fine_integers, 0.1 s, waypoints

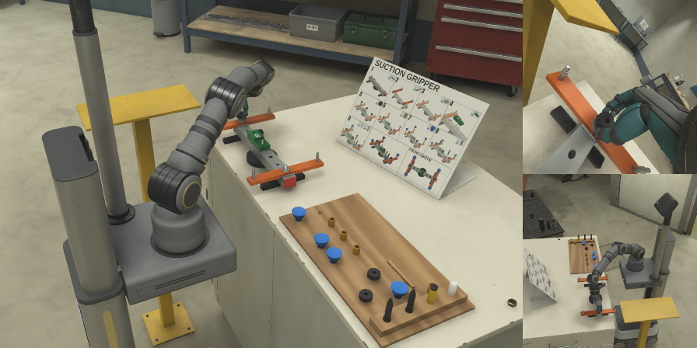R 426 450 985, 0 0 -100, -14 99 0, 24, tips 12 20 104, 21 57 105, 6 57 105. Base. Camera -215 -1050 1885, 35 74 -57, 90 -43 1
42642,44980,98519,2193,-31319,61,2420,1243,2020,10417,2057,5664,10501,579,5736,10481,0,0,0

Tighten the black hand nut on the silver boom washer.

42549,44921,98320,-9876,-29786,129,944,1381,3390,10097,1915,4876,10298,538,5097,10265,75,-36,0
